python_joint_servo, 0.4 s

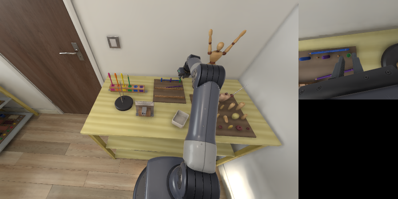R joints 7 62 43 10 52 -22, 773 -58 72, 41 8 -91, 19 -98 0, 22. Torso joints 441. Base. Head 4 50. Camera 19 159 662, 64 4 -77, 7 -100 0
arm.servo_j([0.122, 1.086, 0.747, 0.167, 0.905, -0.388])
arm.gripper.move(0.022)
torso.move(0.441)
base.move(0.000, 0.000, 0.000)
head.move(0.070, 0.871)

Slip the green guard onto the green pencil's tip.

arm.servo_j([0.120, 1.087, 0.752, 0.168, 0.895, -0.387])
head.move(0.070, 0.868)
